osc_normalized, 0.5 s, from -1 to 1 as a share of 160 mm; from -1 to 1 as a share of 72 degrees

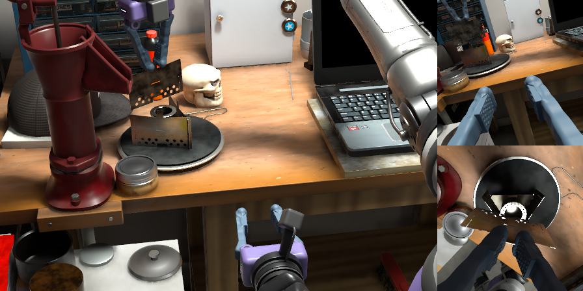R 429 -620 185, -3 -1 -100, -88 -48 3, 8. L 298 -290 63, 0 -100 0, -100 0 0, 35. Camera 450 561 701, -10 -86 -51, -99 13 -3

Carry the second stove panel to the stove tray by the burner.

[0.080, -0.143, -0.018, 0.002, -0.003, 0.098, 1.00, 0.000, 0.000, 0.000, 0.000, 0.000, 0.000, 0.30]
